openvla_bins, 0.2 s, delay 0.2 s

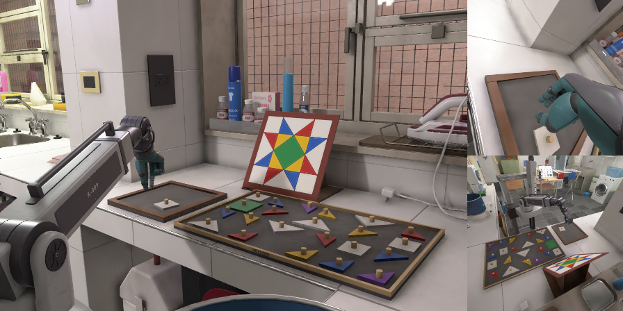R -276 93 1337, 3 98 22, 9 -22 97, 17, tips 15 32 122, 24 64 123, 6 64 123, -9 32 78, -19 32 70. Base. Camera 1307, -3 -98 -21

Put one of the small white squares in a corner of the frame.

146 135 120 128 122 127 59 128 128 128 128 128 128 128 128 128 128 128 128 128 128 128 128 128 128
